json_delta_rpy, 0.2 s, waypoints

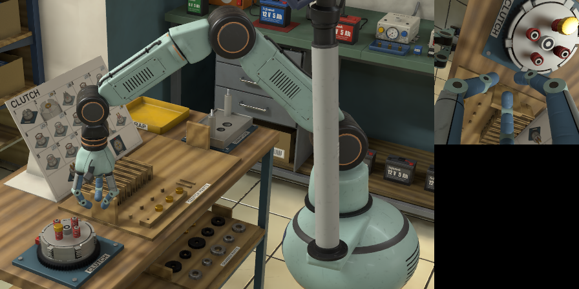R 455 324 129, 1 0 -100, 100 -4 1, 26, tips 0 -21 146, 19 10 146, -18 11 146. Base. Camera -476 1502 1049, 41 -79 -46, -88 -47 3

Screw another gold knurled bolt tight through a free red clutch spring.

{"arm": {"position": {"x": -16.2, "y": -50.2, "z": -5.7}, "rotation": {"roll": -0.5, "pitch": 0.3, "yaw": 12.5}, "grip": 0.19, "thumb": {"thumb_x": 0.0, "thumb_y": 0.4, "thumb_z": -0.2}, "index": {"index_x": 0.4, "index_y": 0.4, "index_z": 0.2}, "middle": {"middle_x": -1.3, "middle_y": -0.2, "middle_z": 0.0}}, "base": {"forward": -0.1, "left": 0.0, "turn_left": 0.0}}
